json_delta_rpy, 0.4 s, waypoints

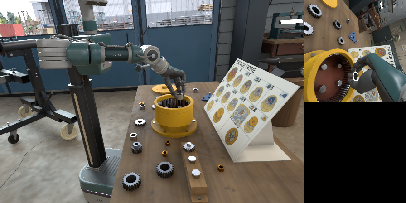R 576 -221 154, 36 -17 -92, 42 91 0, 22, tips 15 28 124, 24 63 125, 6 67 126, -10 43 56, -22 42 51. Base. Camera 685 -966 453, -27 88 -40, 96 27 -6

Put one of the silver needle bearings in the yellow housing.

{"arm": {"position": {"x": 18.5, "y": -28.2, "z": -46.8}, "rotation": {"roll": 0.1, "pitch": 0.1, "yaw": 3.5}, "grip": 0.07, "thumb": {"thumb_x": 2.0, "thumb_y": 18.0, "thumb_z": -5.0}, "index": {"index_x": -2.0, "index_y": -6.0, "index_z": -1.0}, "middle": {"middle_x": -0.2, "middle_y": -11.7, "middle_z": -4.2}, "ring": {"ring_x": -0.2, "ring_y": 0.3, "ring_z": -0.3}, "little": {"little_x": 0.7, "little_y": -0.8, "little_z": 0.9}}}
